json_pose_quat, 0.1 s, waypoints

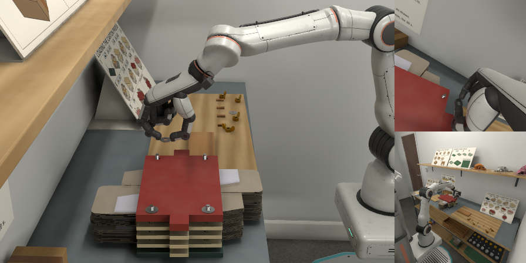R 703 109 146, 3 -1 -100, 98 -20 4, 9, tips 24 43 155, 26 85 157, 9 63 94, -14 59 84, -31 58 76. Base. Camera 622 1372 759, 0 -91 -42, -100 0 1
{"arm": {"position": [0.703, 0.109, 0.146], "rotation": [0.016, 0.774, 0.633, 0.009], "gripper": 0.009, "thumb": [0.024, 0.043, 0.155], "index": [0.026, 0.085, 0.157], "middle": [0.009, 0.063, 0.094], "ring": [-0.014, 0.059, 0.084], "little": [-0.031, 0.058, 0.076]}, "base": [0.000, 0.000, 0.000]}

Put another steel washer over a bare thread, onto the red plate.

{"arm": {"position": [0.718, 0.130, 0.136], "rotation": [0.016, 0.770, 0.638, 0.016], "gripper": 0.000, "thumb": [0.025, 0.047, 0.153], "index": [0.026, 0.082, 0.155], "middle": [0.009, 0.063, 0.095], "ring": [-0.014, 0.059, 0.085], "little": [-0.030, 0.058, 0.076]}, "base": [0.000, 0.001, 0.000]}
